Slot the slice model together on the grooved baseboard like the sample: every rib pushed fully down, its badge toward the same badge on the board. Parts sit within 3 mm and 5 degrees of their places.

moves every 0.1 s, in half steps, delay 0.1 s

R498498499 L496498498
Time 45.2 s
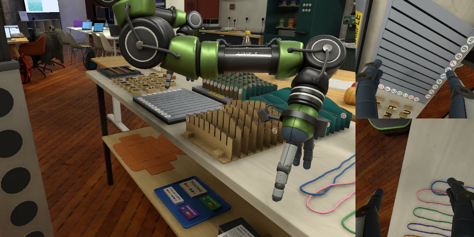C521 R558579370500600500562500578126t500425646i512574647m488574647e484516401 L501568526500600500438500422126t500575645i512426647m488426647e437485506

E510502
E535508
E567515
R496498500 E592521
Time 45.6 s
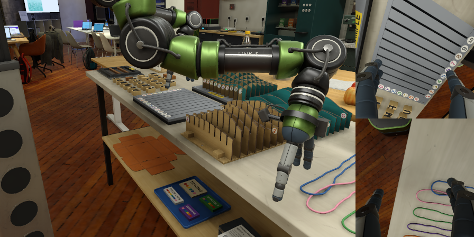C521 R558579370500600500562500578126t500425646i512574647m488574647e484515401 L501568526500600500438500422126t500575645i512426647m488426647e437485506

E598522
E581518
hold
hold
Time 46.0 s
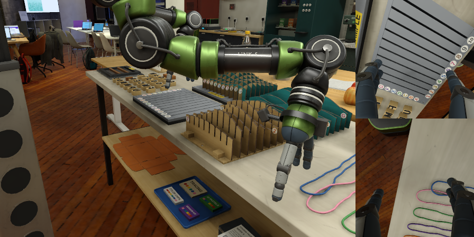C521 R558579370500600500562500578126t500425646i512574647m488574647e484515401 L501568526500600500438500422126t500575645i512426647m488426647e437485506

hold
hold
hold
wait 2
R496492508501502494500t500506500i500494500m500494500 L498500504501502494500t500493500i500507500m500507500
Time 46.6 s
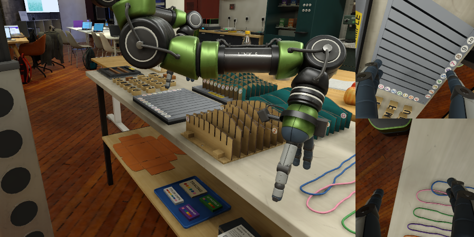C521 R558579370500600500562500578126t500425646i512574647m488574647e484515401 L501568526500600500438500422126t500575645i512426647m488426647e437485506

R494484518500504487500t500512500i500488500m500488500 L500504510503506488500t500488500i500512500m500512500
R489466537501510476500i500489500m500489500 L501508520508514475500t500488500i500512500m500512500
R484448554501516463500t500511499i500490499m500490499 L497510528513524464500t500489500i500511500m500511500
R478426571506524449500t500511499i500490499m500490499 L485508535517536453500t500489500i500511500m500511500
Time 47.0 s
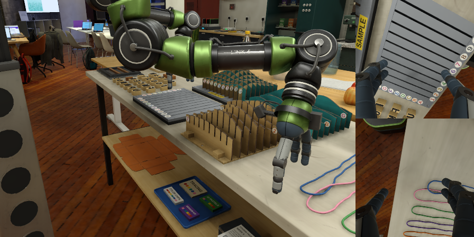C521 R557576374508600500564495576109t500436646i512562647m488562647e480517402 L502569528508600502434507425108t500563646i512438647m488438647e435488505

R473406585511528440500t500511500i500489500m500489500 L468500541520548445500t500489500i500511500m500511500
R474388592517534435500t500512500i500488500m500488500 L440490537524560447500t500489500i500511500m500511500
R475380597524536434500t500513500i500487500m500487500 L412482531528570452500t500489500i500511500m500511500
R478376597531540437500t500512500i500488500m500488500 L382476522530578464500t500489500i500511500m500511500
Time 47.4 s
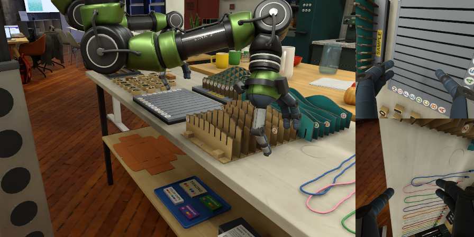C521 R554561388540592501570468564082t500450645i512549647m488549647e462519406 L498569535537593506422535447082t500550646i512451647m488451647e418503500

R480376597538542442500t500512500i500488500m500488500 L363476514530582476500t500489500i500511500m500511500
R481376595544542449500t500512500i500488500m500488500 L346476505527584489500t500489500i500512500m500512500
R480380590549542456500t500512500i500488500m500488500 L338480499526582500500t500488500i500512500m500512500
R481394579547536465500t500512500i500488500m500488500 L334480494522580508500t500488500i500512500m500512500
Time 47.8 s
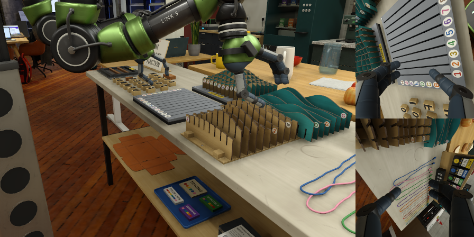C521 R552540404568573505566435537053t500465646i512535647m488535647e446519407 L476565537551586499414551493056t500537646i512464647m488464647e394515491

R484410564542530472500t500512500i500488500m500488500 L334476491521580517500t500487500i500513500m500513500
R489434544532520482500t500512500i500488500m500488500 L337470492517578522500t500487500i500513500m500513500
R494456528524514488500t500511500i500488500m500488500 L346462493516576526500t500487500i500513500m500513500
R497476512t500507498i500495499m500495499 L365458495514566527500t500492497i500506498m500506498
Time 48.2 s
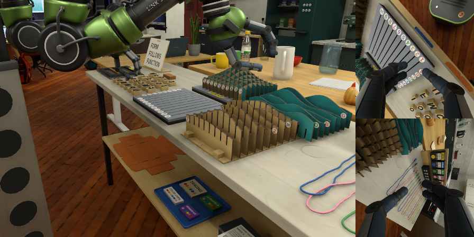C521 R550525414580560507559420510025t500479646i512521647m488521647e440518405 L449561536542590488417543537026t500522646i512479647m488479647e378519481

Rt500503500i500497500m500497500 L391458498511556527500t500496499i500504499m500504499
R500496500t500506498i500495498m500495498 L420464500509542521500t500494498i500505499m500505499
Rt500514494i500488496m500488496 L447474501504528515500t500485495i500512497m500512497
Rt500501500i500498500m500498500 L473484501502516509500t500499500i500501500m500501500
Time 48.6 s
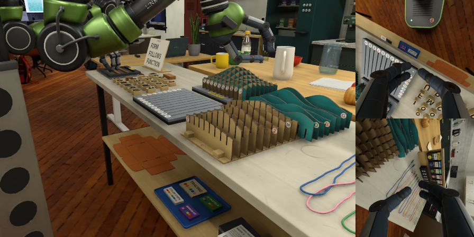C521 R550523415581559508558419506011t500486644i512515646m488515646e440518405 L430555536525596484428529563011t500514644i512486646m488486646e371519475

Rt500507497i500494498m500494498 Lt500492497i500507498m500507498
Rt500492504i500505503m500505503 Lt500508503i500495502m500495502
Lt500506503
Ri500504502m500504502
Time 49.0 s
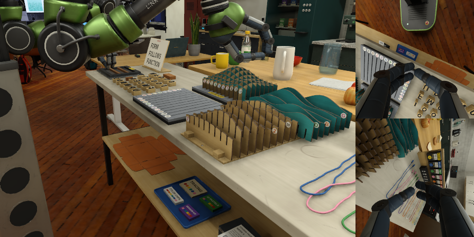C521 R550523415581559508558419506008t500488644i512512646m488512646e440518405 L428554536521596483430527567006t500512644i512488646m488488646e371519475

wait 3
R498498497 L498498497
hold
hold
R496498498
hold
hold
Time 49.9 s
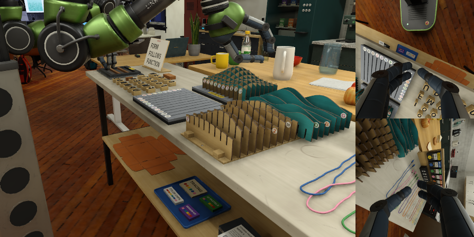C521 R550523415581559508558419506012t500485645i512514647m488514647e440518405 L428553536521596483430527566011t500515646i512486646m488486646e371519475

hold
B503501497
B510502486
B521504471
B533506455
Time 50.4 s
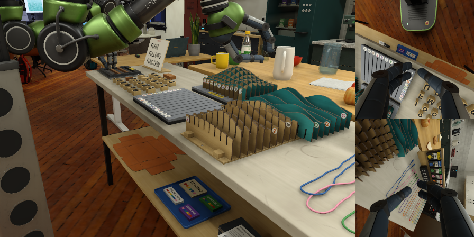C521 R550523414581558507558419505012t500485645i512514647m488514647e440518406 L430553536521596483431527567011t500515646i512486646m488486646e372519476

L504504507500500500500 B543508443
B551508433
B556508427
B558508424
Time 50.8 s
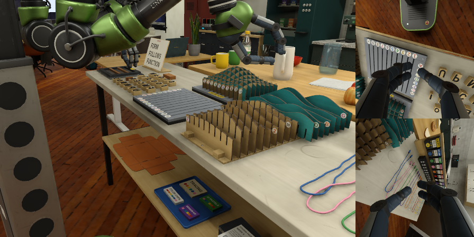C521 R554523406581558495558419496012t500485645i512514647m488514647e445518415 L455553545518596480442527577011t500515646i512486646m488486646e388519495

B556509425
B552508429
B547507436
L496496495 B539506447
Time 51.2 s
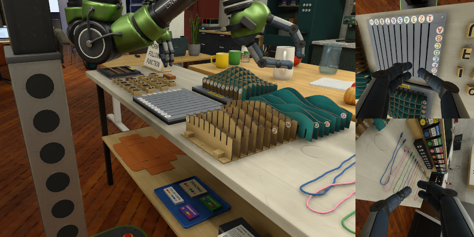C521 R560523395578559478556419484012t500485645i512514647m488514647e454518426 L492554552514596476460527588011t500515646i512486646m488486646e415519516

B529505460
R495498496 B518504476
B507502490
hold
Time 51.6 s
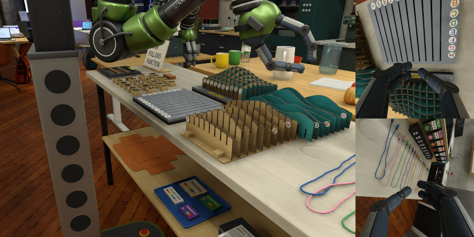C521 R562523387574559468554419477012t500485645i512514647m488514647e460518431 L514554551510596475471527592011t500515646i512486646m488486646e433519525

hold
hold
hold
hold
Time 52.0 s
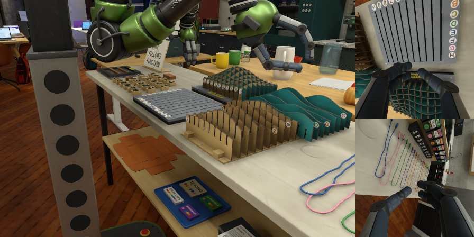C521 R560523386575558468554419477012t500485645i512514647m488514647e460518431 L512553550511596475471527592011t500515646i512486646m488486646e433519525

hold
hold
hold
hold
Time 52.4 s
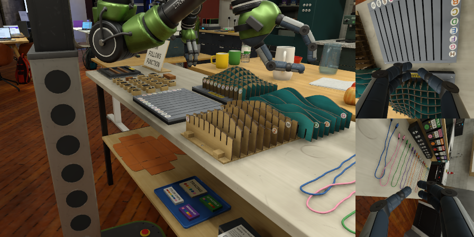C521 R562523386574559468554419477012t500485645i512514647m488514647e460518431 L514554551510596475471527592011t500515646i512486646m488486646e433519525

hold
hold
hold
hold
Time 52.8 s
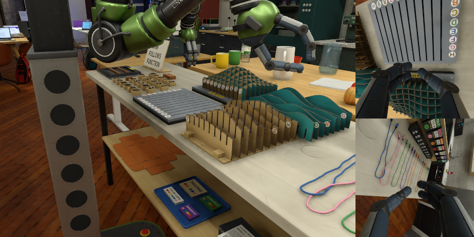C521 R561523386575559468554419477012t500485645i512514647m488514647e460518431 L513553551511596475471527592011t500515646i512486646m488486646e433519525

hold
L499490497
L502478494500504500500
L516466476501512498500
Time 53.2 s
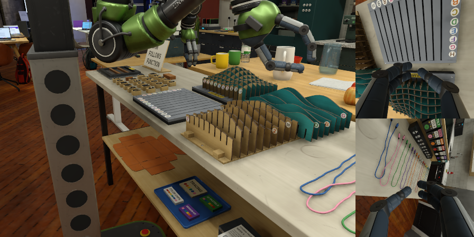C521 R561523386574559468554419477012t500485645i512514647m488514647e460518431 L513553551511596475471527592011t500515646i512486646m488486646e433519525

L534462455503522497500
L552474422503534499500
L563492396504544502500
L573510376504550502500
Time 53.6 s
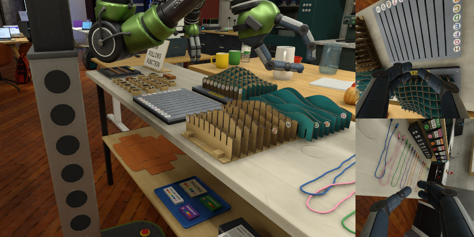C521 R561523386575559468554419477012t500485645i512514647m488514647e460518431 L519548543508597475484526595011t500515646i512486646m488486646e439519526

L579520368504554502500
L582526365503556499500
L585526364503556499500
L585528364503556499500
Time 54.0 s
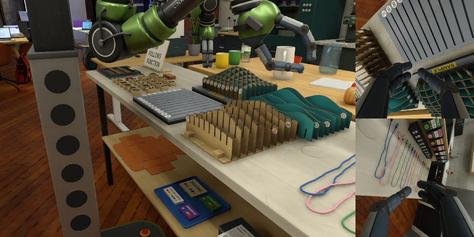C521 R561523386574559468554419477012t500485645i512514647m488514647e460518431 L531551524500597477509523597011t500515646i512486646m488486646e447519525

L586526365501556498500
L586526365502556496500
L586526367502554496500
L586526367502554496500
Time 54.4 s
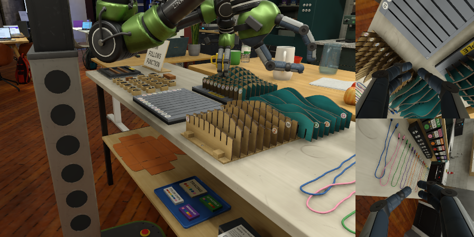C521 R561523386574559468554419477012t500485645i512514647m488514647e460518431 L547556499493598480543521588011t500515646i512486646m488486646e463514517

L586526367502554496500
L586526365502554496500
L583524368502552496500
L577522376500548496500
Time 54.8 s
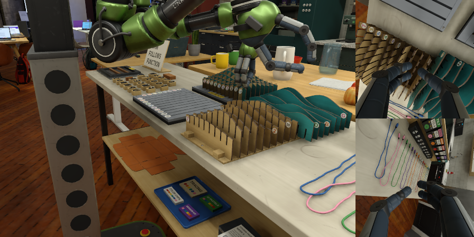C521 R561523386574559468554419477012t500485645i512514647m488514647e460518431 L559560480488598484565520574011t500515646i512486646m488486646e474509509

L568520388500542496500
L554520412500534496500
L538518435500526496500
L522520464
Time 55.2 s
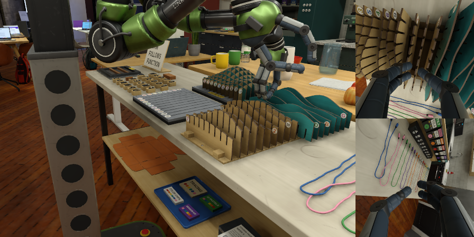C521 R562523386574559468554419477012t500485645i512514647m488514647e460518431 L571564461486598488581518555011t500515646i512486646m488486646e488498498

L511518485
hold
L499506502
hold
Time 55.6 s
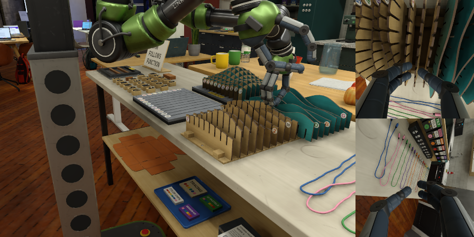C521 R561523386575559468554419477012t500485645i512514647m488514647e460518431 L574567456486598489585517550011t500515646i512486646m488486646e492493494

hold
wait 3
L497498503
L496498505
hold
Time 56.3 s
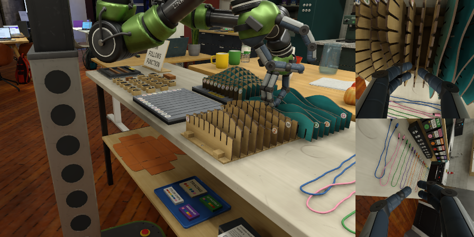C521 R561523386574559468554419477012t500485645i512514647m488514647e460518431 L574567456487598489585517550011t500515646i512486646m488486646e492493494

hold
hold
hold
L496508500500502500500
L495516502
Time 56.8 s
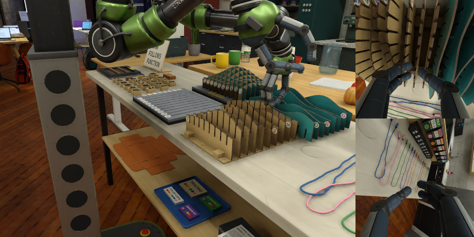C521 R561523386574559468554419477012t500485645i512514647m488514647e460518431 L574567456487598489585517550011t500515646i512486646m488486646e492493494

L495524502
L497524501
L497520501
L497514501t500495500i500504500m500504500
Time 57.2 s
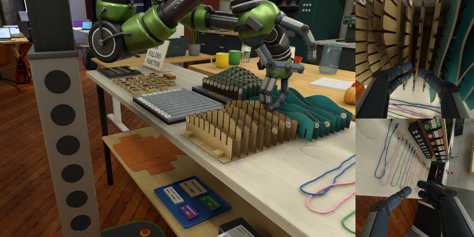C521 R561523386574559468554419477012t500485645i512514647m488514647e460518431 L574571456486598489585517549011t500515646i512486646m488486646e492493494

L496506500i500505500m500505500
R497498501 Lt500494500
Lt500494500i500505500m500505500
Lt500497500i500505500m500505500
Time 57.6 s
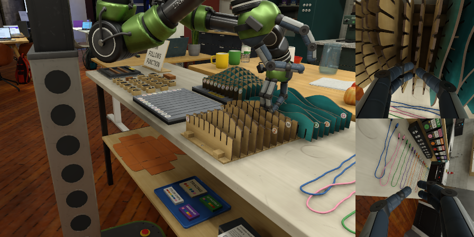C521 R561523386574559468554419477012t500485645i512514647m488514647e460518431 L574573456486598489585517549003t500510646i512490647m488490647e492492494

L496492500t500495497i500504498m500504498
L496484500t500485491i500512494m500511494
L497472501t500475485i500518490m500518490
L497464501t500473483i500520489m500520489
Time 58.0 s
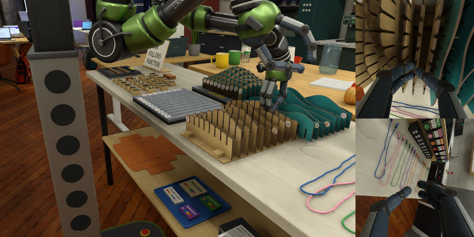C521 R562523386574559468554419477012t500485645i512514647m488514647e460518431 L574571456486598489585517549000t500508645i512492646m488492646e492493494

L497460501t500475484i500520489
L497462501t500475485
L497468501t500476485
L497478501
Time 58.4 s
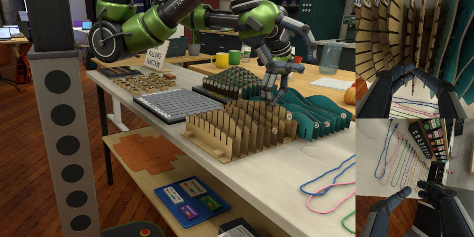C521 R562523386575559468554419477012t500485645i512514647m488514647e460518431 L574566456487598489585517549000t500507644i512492646m488492646e491494495

L497486501
hold
hold
hold
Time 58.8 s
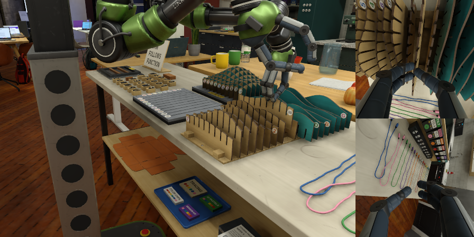C521 R562523386574559468554419477012t500485645i512514647m488514647e460518431 L574563456486598489585517549000t500507644i512492646m488492646e490495495

L497486501
L497468501
L497436503500498500500
L492412508500490500500
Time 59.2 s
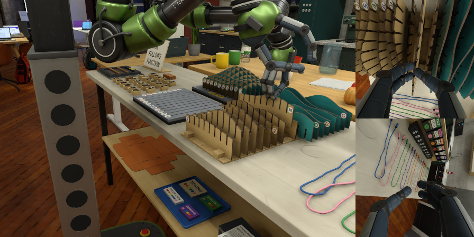C521 R562523386574559468554419477012t500485645i512514647m488514647e460518431 L574561456486598489585517549000t500507644i512492646m488492646e490495495

L478404521502466501500
L464414535502442501500
L456438544501422503500
L453460545501412503500
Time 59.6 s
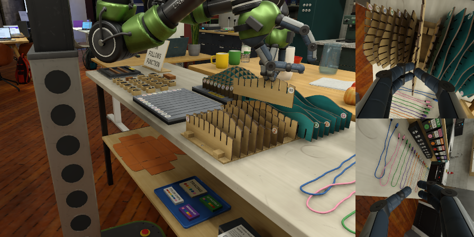C521 R562523386574559468554419477012t500485645i512514647m488514647e460518431 L571546459489598487574517565000t500507644i512492646m488492646e488497496

L456476544499408502500
L463482537499408497500
L485482526494410489500
L507478514489414480500
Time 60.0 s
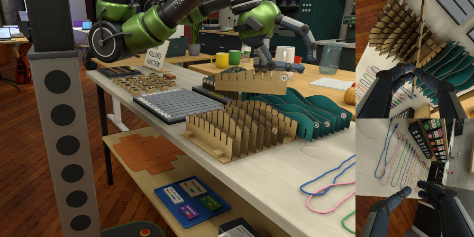C521 R562523386575559468554419477012t500485645i512514647m488514647e460518431 L564542466500598481527518595000t500507644i512492646m488492646e484501499

L530476501481418473500
L542472492474422468500
L546470484468422467500
L541470480463424469500t500477486i500521489m500520489
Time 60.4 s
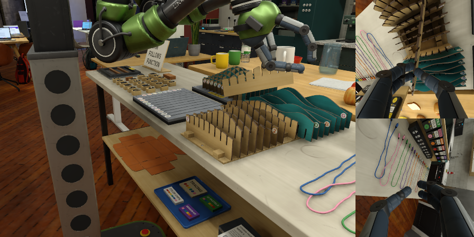C521 R562523386575559468554419477012t500485645i512514647m488514647e460518431 L570538466523594476491527596000t500507644i512492646m488492646e484501500

L531472478456424475500
L523472477454424481500
L512474477451424488500
L502478475450424495500
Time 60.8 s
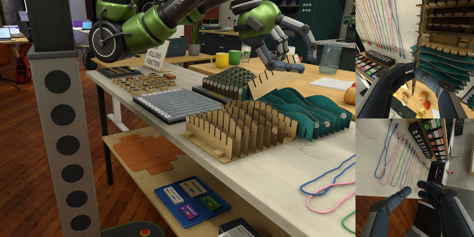C521 R562523386574559468554419477012t500485645i512514647m488514647e460518431 L576533462547583470458551575000t500507644i512492646m488492646e483502502

L490484478449424503500
L482488480450424510500
L471492486452424517500
L461498490454424522500
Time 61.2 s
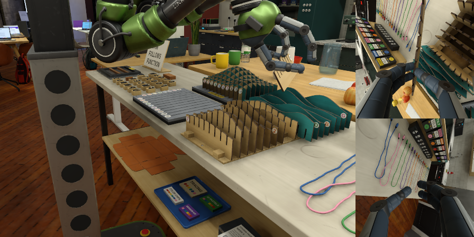C521 R562523386574559468554419477012t500485645i512514647m488514647e460518431 L575531458559575471433566534000t500507644i512492646m488492646e480504503

L448502494456424527500
L437506500460424533500
L425510508464426539500
L416514515469426543500
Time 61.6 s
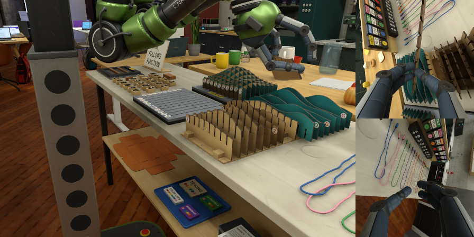C521 R562523386574559468554419477012t500485645i512514647m488514647e460518431 L567531457558578479419557486000t500507644i512492646m488492646e476507505

L402520527476426547500
L391526537483424547500
L381530552491424548500
L375534565497422549500
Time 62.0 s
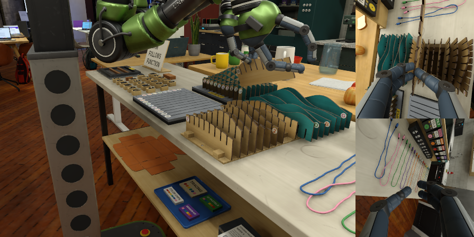C521 R562523386574559468554419477012t500485645i512514647m488514647e460518431 L552535461543589489422531445000t500507644i512492646m488492646e469511509

L370538578505422545500
L369540586510420543500
L378538586513418536500
L393534581514414530500
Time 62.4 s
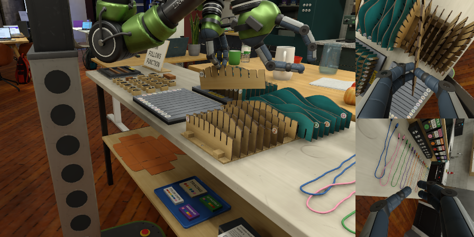C521 R562523386575559468554419477012t500485645i512514647m488514647e460518431 L528542476517598508453516413000t500507644i512492646m488492646e453517518

L417530570509412519500
L439526559505410509500
L455522551501412503500
L464520546501414498500
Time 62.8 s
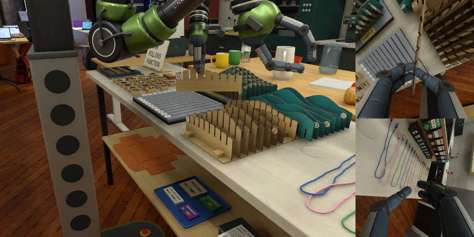C521 R562523386575559468554419477012t500485645i512514647m488514647e461518431 L516547487502599517499517401000t500507644i512492646m488492646e439519523

L471528544501418498500
L475540539501424498500t500477487i500522488
L483558532501440498500
L488572523501458498500
